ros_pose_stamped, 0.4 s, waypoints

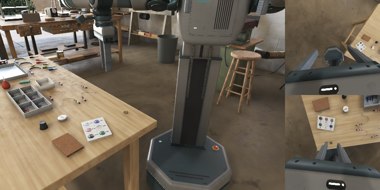R 320 -426 249, 0 0 -100, -81 -59 0, 40. L 624 -62 503, 0 0 -100, 0 -100 0, 128. Camera 1065 -150 528, -87 -14 -47, -17 99 1
right_pose: {position: {x: 0.3201, y: -0.4263, z: 0.2493}, orientation: {x: 0.892, y: -0.452, z: -0.002, w: 0.000}}
right_gripper: {position: 0.0397}
left_pose: {position: {x: 0.6244, y: -0.0618, z: 0.5033}, orientation: {x: -1.000, y: 0.000, z: 0.000, w: 0.001}}
left_gripper: {position: 0.1280}

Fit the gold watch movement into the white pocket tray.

right_pose: {position: {x: 0.3199, y: -0.4262, z: 0.2615}, orientation: {x: 0.892, y: -0.452, z: -0.002, w: 0.001}}
left_pose: {position: {x: 0.6247, y: -0.0610, z: 0.5146}, orientation: {x: -1.000, y: -0.001, z: 0.000, w: 0.000}}
